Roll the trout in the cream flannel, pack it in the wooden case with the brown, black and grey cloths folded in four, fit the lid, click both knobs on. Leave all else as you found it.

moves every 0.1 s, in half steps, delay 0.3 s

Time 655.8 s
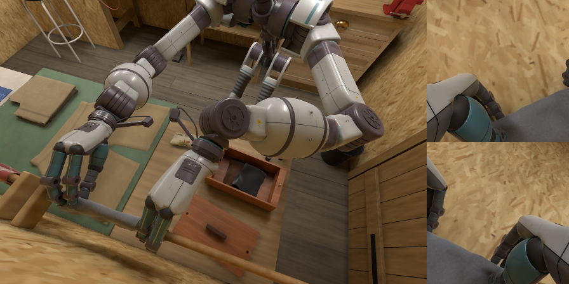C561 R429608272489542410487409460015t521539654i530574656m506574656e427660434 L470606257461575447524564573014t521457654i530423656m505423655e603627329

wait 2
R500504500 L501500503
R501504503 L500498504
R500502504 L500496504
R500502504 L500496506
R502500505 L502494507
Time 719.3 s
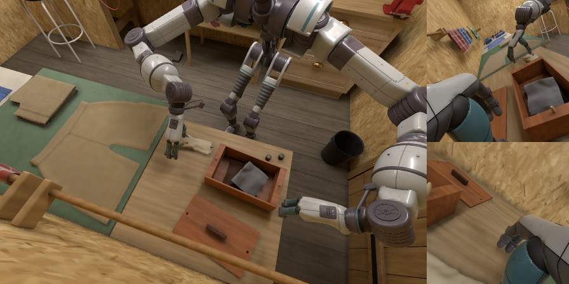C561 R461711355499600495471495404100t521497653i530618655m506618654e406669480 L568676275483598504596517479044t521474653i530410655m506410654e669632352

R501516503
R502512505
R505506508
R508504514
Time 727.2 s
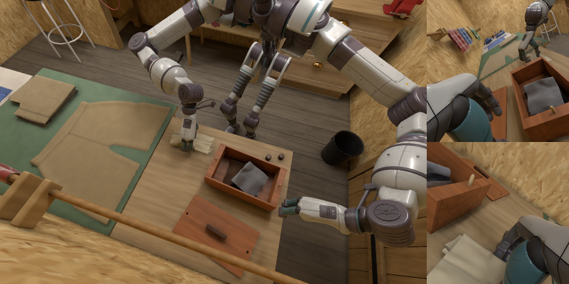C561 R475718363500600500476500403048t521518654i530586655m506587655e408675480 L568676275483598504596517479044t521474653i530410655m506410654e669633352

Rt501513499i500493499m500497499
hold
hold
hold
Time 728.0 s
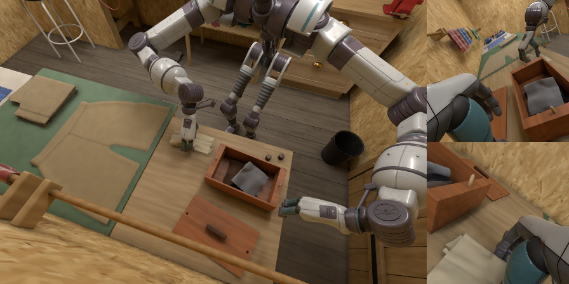C561 R475718363500600500476500403047t521519654i530586655m506588655e408675480 L568676275483598504596517479044t521474653i530410655m506410654e669633352

hold
Rt501510499i500494498
hold
hold
hold
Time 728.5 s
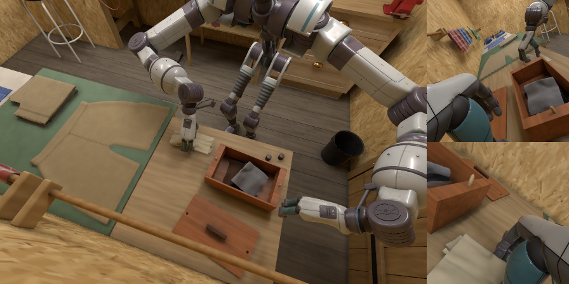C561 R475718363500600500476500403047t521519654i530586655m506588655e408675480 L568676275483598504596517479044t521474653i530410655m506410654e669633352

R500500500
hold
hold
hold
R500498500
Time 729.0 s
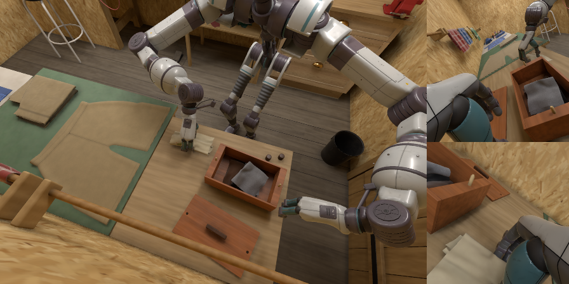C561 R475718363500600500476500403047t521519654i530585655m506588655e408675480 L568676275483598504596517479044t521474653i530410655m506410654e669633351

Re497492497
hold
hold
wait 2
R498492499
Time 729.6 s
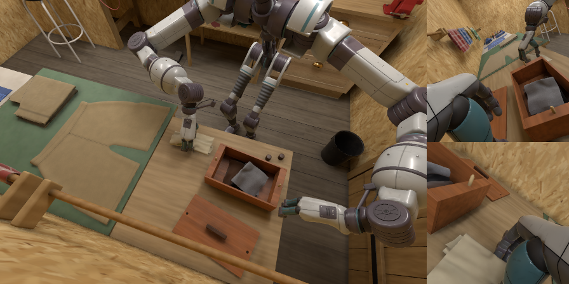C561 R475718363500600500476500403047t521519653i530585655m506588655e408674480 L568676275483598504596517479044t521474653i530410655m506410654e669633351

R499486497
R499480497
R501478498i500496500m500498500
R500474496t500506500i500496500m500498500
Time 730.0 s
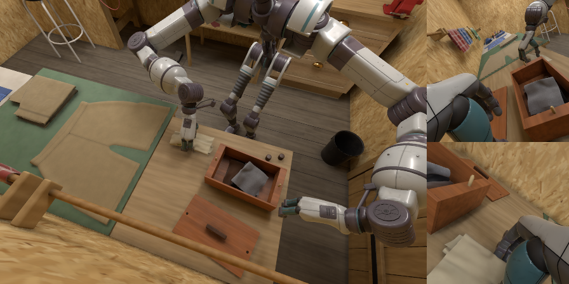C561 R474717363500600500476500403043t521522653i530584654m506587654e408673480 L568676275483598504596517479044t521474653i530410655m506410654e669633351

R500474496497502501500t500505500i500496500m500497500
R500472496t500506499i500495499m500496499
R500470496497500501500t500507498i500494499m500495499
R500474496t499500501i500501501m500499501
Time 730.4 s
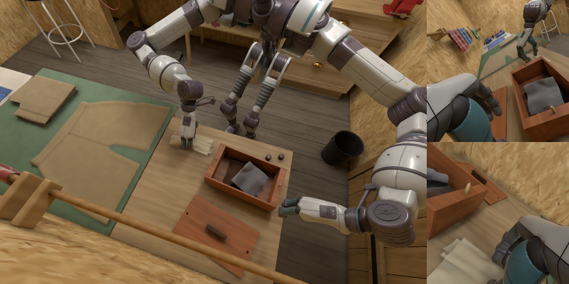C561 R474711363500600499475499403029t522531653i530578654m506583654e407671479 L568676275483598504596517479044t521474653i530410655m506410654e669633351

Rt499500501i500500501m500497501
Rt499501501i500499501m500497501
R500500500t500504500m500495500
Rt500504500i500496500m500495500
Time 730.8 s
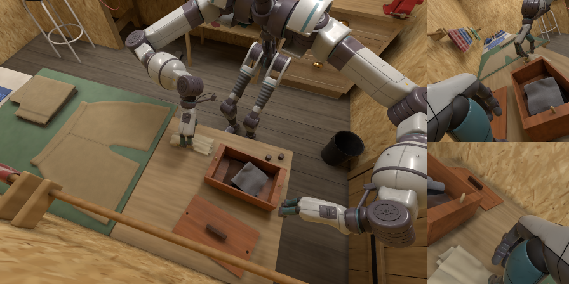C561 R474706362499600498475497403023t521534653i530576654m506580654e407670477 L568676275483598504596517479044t521474653i530410655m506410654e669633351

Rt500504500i500496500m500495500
Rt500504500i500496500m500495500
Rt500504500i500496500m500495500
Rt500504500i500496500m500495500
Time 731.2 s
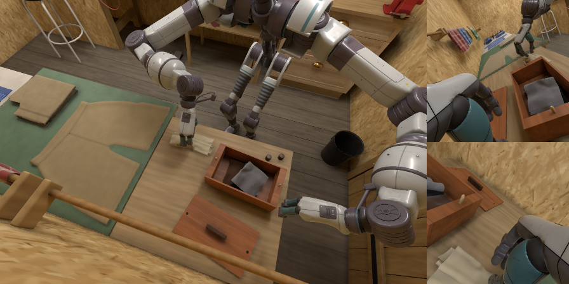C561 R474706362499600498475497403015t521538653i530572654m506574655e407670477 L568676275483598504596517479044t521474653i530410655m506410654e669633351

Rt500504500i500495500m500495500
Rt500504500m500495500
Rt500499500i500507500m500506500
R499502502t500494500i500513500m500511499
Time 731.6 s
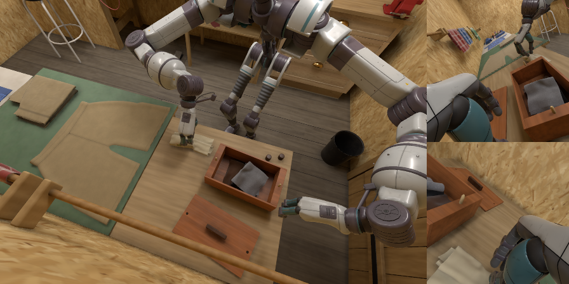C561 R474706362499600498475497403004t522543653i530567655m506568655e407670477 L568676275483598504596517479044t521474653i530410655m506410654e669633351

R499504502t500491500i500515500m500514500
R499506504503500499500t500489500i500512500m500512500
R500506504t500489500i500511500m500511500
R500506504503500499500t500489500i500511500m500511500
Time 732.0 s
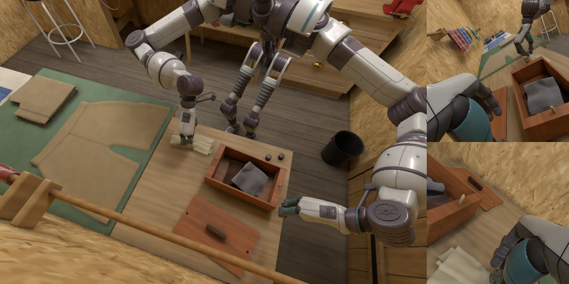C561 R474706362499600498475497403016t522540653i530576654m506576654e407670478 L568676275483598504596517479044t521474653i530410655m506410654e669633351

R500508504504500500500t500489500i500511500m500511500
R499508504t500489500i500510500m500510500
R499506504503500499500
R500506504503500499500
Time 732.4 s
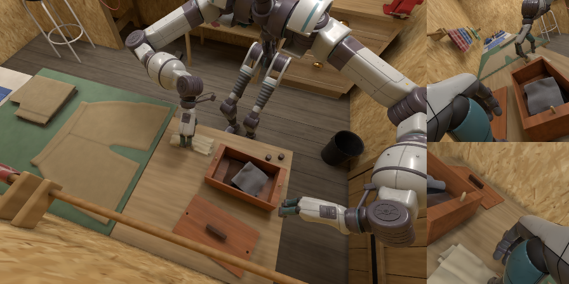C561 R474707363500600500475500403041t522528653i530589654m506589654e407670478 L568676275483598504596517479044t521474653i530410655m506410654e669633351

R500506504503500499500
R499506502
R499504502503500499500
hold
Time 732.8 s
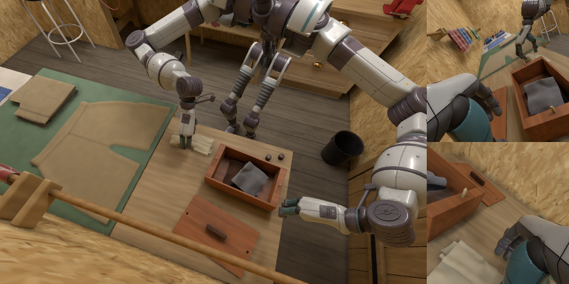C561 R474709364500600502476502403058t521519653i530597654m506597654e407671478 L568676275483598504596517479044t521474653i530410655m506410654e669633351

hold
R500504500
R500510500
R500516500
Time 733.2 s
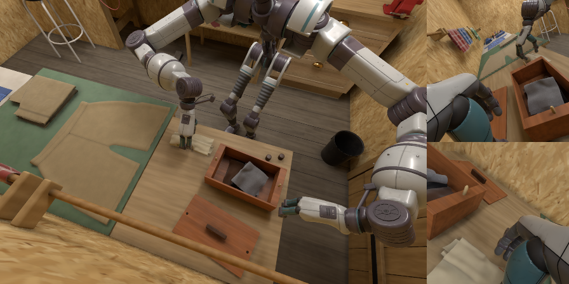C561 R474710364501600503476503403058t521519653i530597654m506597654e407671478 L568676275483598504596517479044t521474653i530410655m506410654e669633351

R500518500
R500520500
R499522502
R499522502
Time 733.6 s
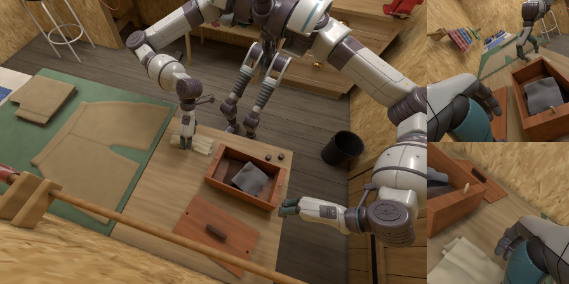C561 R474713364501600503476504403058t521519653i530597654m506597654e407672479 L568676275483598504596517479044t521474653i530410655m506410654e669633351

R500520500
R500516500
R502512501e499500502
hold
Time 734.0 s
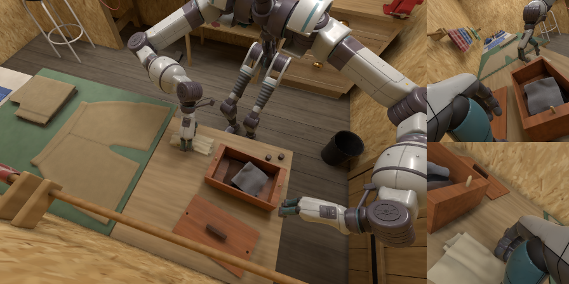C561 R474717365501600503475504403058t521519653i530597654m506597654e408675480 L568676275483598504596517479044t521474653i530410655m506410654e669633351

hold
R500502500
hold
hold
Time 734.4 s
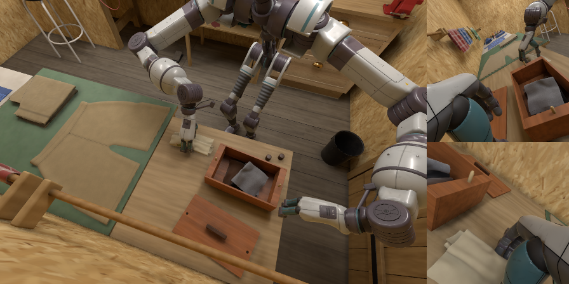C561 R474719365501600503476503403058t521519653i530597654m506597654e408675480 L568676275483598504596517479044t521474653i530410655m506410654e669633351

Rt500505500i500497500m500497500
Rt500506500i500495500m500495500
hold
Rt500504500i500495500m500495500
Ri500495500m500495500
Rt500504500m500495500
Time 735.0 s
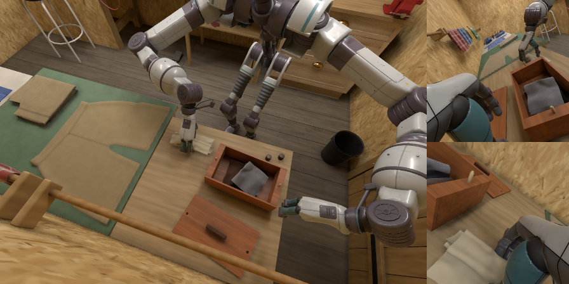C561 R474719364501600503476503403050t522523653i530594654m506593654e408675480 L568676275483598504596517479044t521474653i530410655m506410654e669633351

Rt500499500i500495500m500494500
Ri500495500
Rt500501500i500494500m500494499
Rt500502500i500494500m500493499
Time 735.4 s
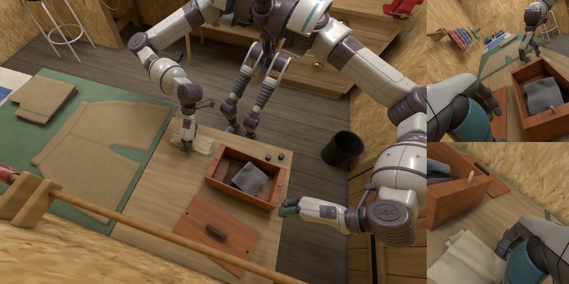C561 R474719365501600503476503403049t522521653i530590655m506590655e408675480 L568676275483598504596517479044t521474653i530410655m506410654e669633351

Rt500502500i500494500
Ri500493500m500494500
Ri500493500m500495500
Ri500493500m500495500
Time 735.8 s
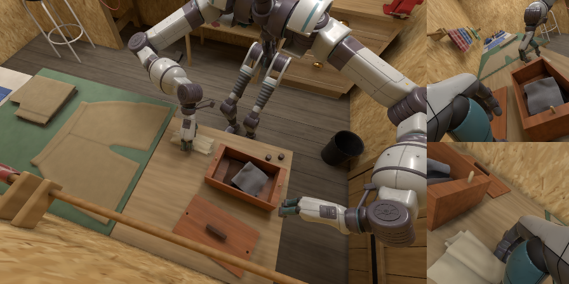C561 R474719364501600503476503403044t522521653i530586655m506585655e408675480 L568676275483598504596517479044t521474653i530410655m506410654e669633351

Ri500492499m500494499
R499504502i500491499m500499500
Ri500491499
Ri500492500m500502500
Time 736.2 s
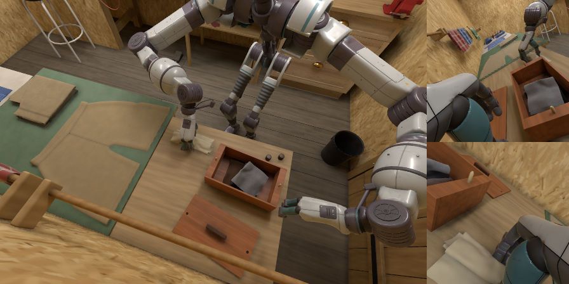C561 R474719364501600503476503403040t522519654i530580656m506580655e408675480 L568676275483598504596517479044t521474653i530410655m506410654e669633351

Ri500492499
Ri500491499
hold
Rt501514498i499489496m500496498
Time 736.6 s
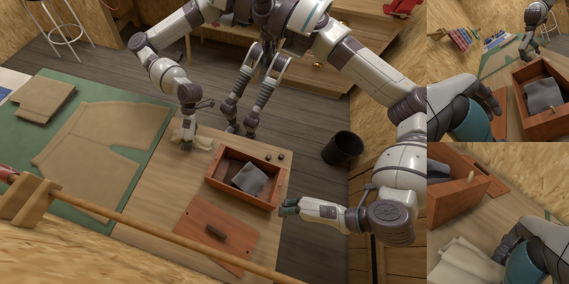C561 R474719365501600503475503403037t521520653i530574656m506580655e408675480 L568676275483598504596517479044t521474653i530410655m506410654e669633351

Rt502525496i499483493m500492497
Rt502532494i499479491m500491497
Ri499481492m500493498
Rt502517496i499488496m500494499
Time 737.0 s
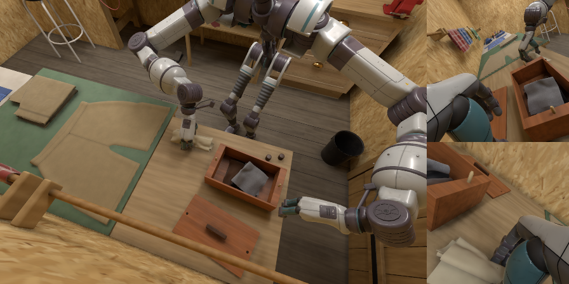C561 R474719365501600503476503403018t522532652i530565654m506575653e408675480 L568676275483598504596517479044t521474653i530410655m506410654e669633351

Rt501511497
Rt501505499i500492499m500497501
Rt501503500i500493499
Rt501504500i500492498m500498501
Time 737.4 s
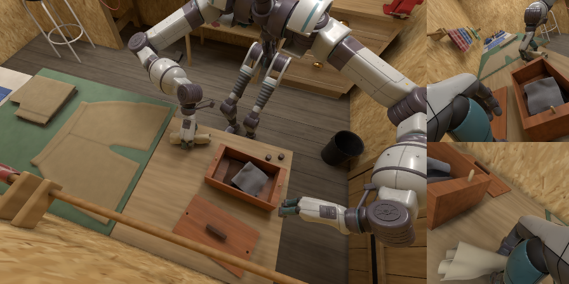C561 R474719365501600503476503403004t521541651i529560653m506570652e408675480 L568676275483598504596517479044t521474653i530410655m506410654e669633351

Rt502508499m500497500
Rt502510498
Rm500497500
hold
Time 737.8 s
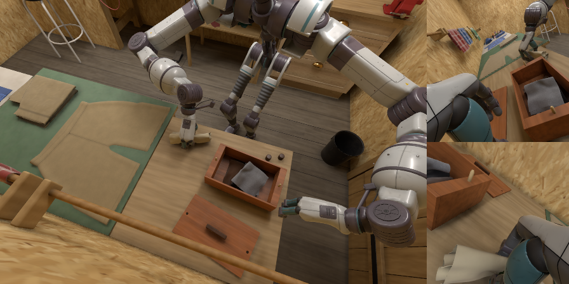C561 R474719365501600503476503403007t520537652i530561654m506567653e408675480 L568676275483598504596517479044t521474653i530410655m506410654e669633351

Rm500498499
Rt502510498
hold
hold
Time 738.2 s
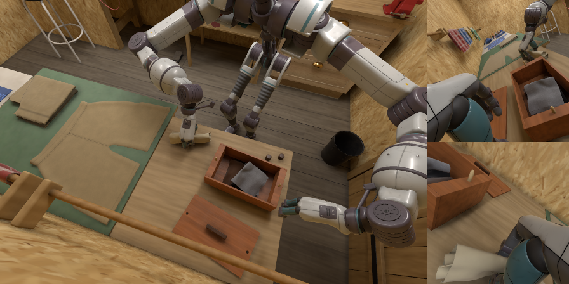C561 R474719365501600503476503403006t521537652i530561654m506566654e408675480 L568676275483598504596517479044t521474653i530410655m506410654e669633351

hold
hold
hold
hold
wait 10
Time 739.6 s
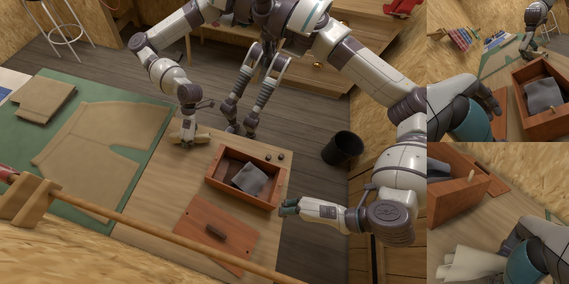C561 R474719365501600503476503403005t521538652i530561654m506566653e408675480 L568676275483598504596517479044t521474653i530410655m506410654e669633351

hold
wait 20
R500492500
R501484498
R501480498
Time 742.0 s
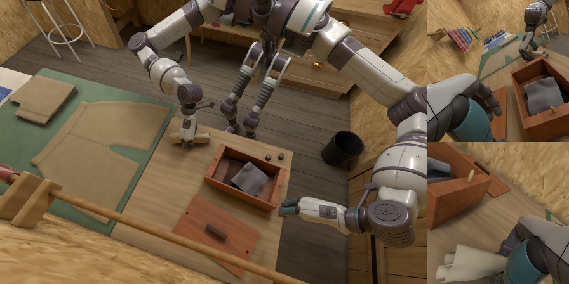C561 R474719365501600503476503403005t521538652i530561654m506566653e408675480 L568676275483598504596517479044t521474653i530410655m506410654e669633351

R499478497
R499474497499502502500
R500474496501504503500
R500472496500506504500
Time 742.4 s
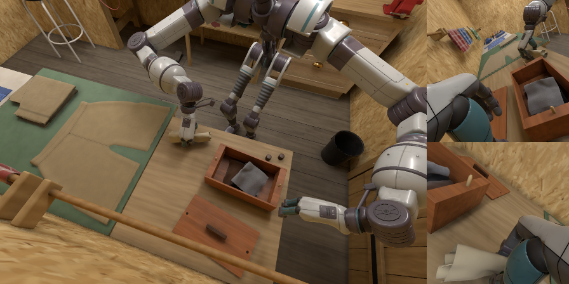C561 R474714364501600503475503403005t521538652i530561654m506566653e408673479 L568676275483598504596517479044t521474653i530410655m506410654e669633351

R500470494500506504500
R500468496500508504500e500482478
R500468496500508504500e500480477
R500468494500508504500e503486475
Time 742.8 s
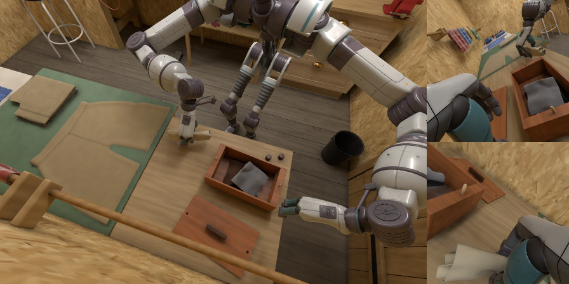C561 R474708363498600503471503404005t521538652i530561654m506566653e408671476 L568676275483599504596517479044t521474653i530410655m506410654e669633351

R501468492500508504500e504486472
R501470492500508504500e504484472
R501470492502508505500
R501470492500508504500
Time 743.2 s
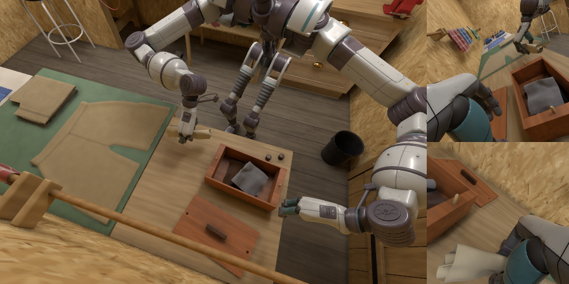C561 R474701362495600503465502406005t521538652i530561654m506566653e408668471 L568676275483599504596517479044t521474653i530410655m506410654e669633351

R502472494500506504500
R500476494500506504500
R500478494500506504500
R500480494501506503500
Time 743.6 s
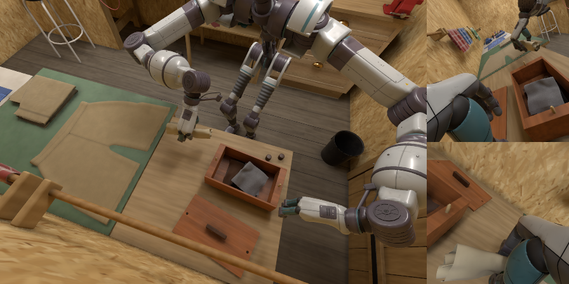C561 R474695360493600504460501408005t521538652i530561654m506566653e409665466 L568676275483599504596517479044t521474653i530410655m506410654e669633351

R500482494501504503500
hold
hold
hold
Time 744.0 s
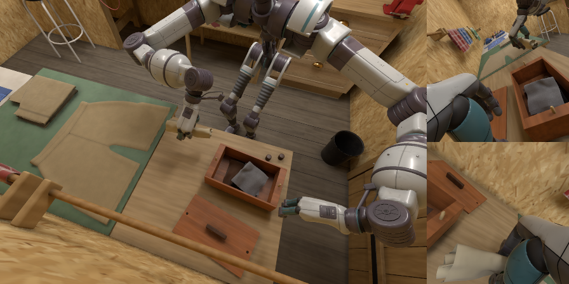C561 R474691359491599505457500410005t521538652i530561654m506566653e410663462 L568676275483599504596517479044t521474653i530410655m506410654e669633351

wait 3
R509490493497502501500
R516482485496502500500
R522478481495502502500e511488472
R523478479495504502500e511488470
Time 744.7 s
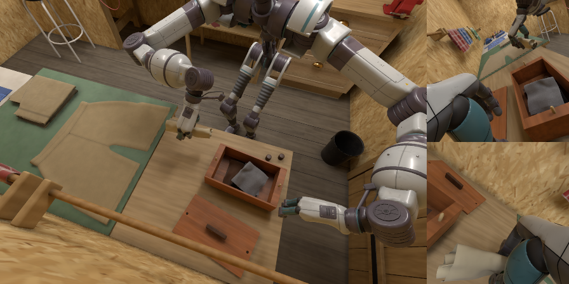C561 R474690359490599504456499410005t521538652i530561654m506566653e411662460 L568676275483599504596517479044t521474653i530410655m506410654e669633351

R526476478493504502500e515492467
R526476476493504502500e517494466
R529476475493502502500e518492464
R531478473492502503500e520492463
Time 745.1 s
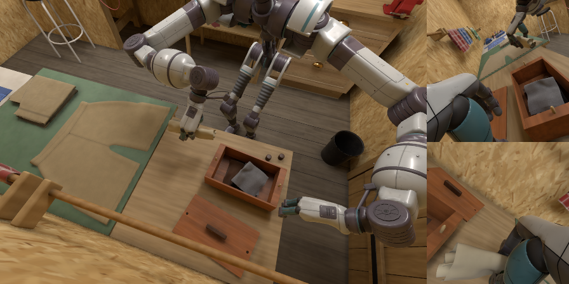C561 R479685354490599500454495411005t521538652i530561654m506566653e414660454 L568676275483599504596517479044t521474653i530410655m506410654e669633351

R536484473492504503500e526496459
R537486471490504503500e526496460
R539494470490504503500e527500461
R544496468492504503500e533500457
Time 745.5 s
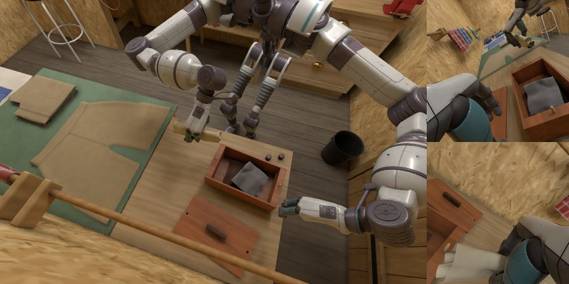C561 R485681349488599495452490413005t521538652i530561654m506566653e418659445 L568676275483599504596517478044t521474653i530410655m506410654e669633351

R548498465494502504500e537500454
R552502464494502504500e539500453
R555504461492502503500e544502452
R558500460492502503500e548500452
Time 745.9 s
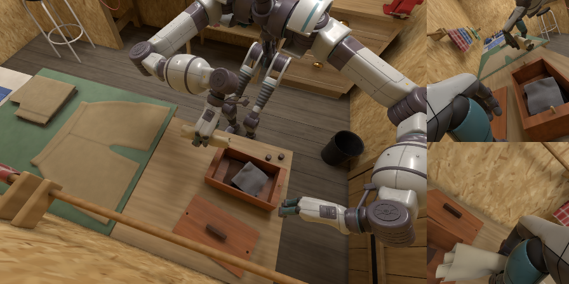C561 R496679341485598489450483415005t521538652i530561654m506566653e426659436 L568676275483599504596517479044t521474653i530410655m506410654e669633351

R560502461492502503500t502511498e551498451
R560502461492502503500t502513497i499489496m500498499e552498453
R559504462492502503500t502510498i500491497m500499500e550500457
R556504464492502503500e552498460
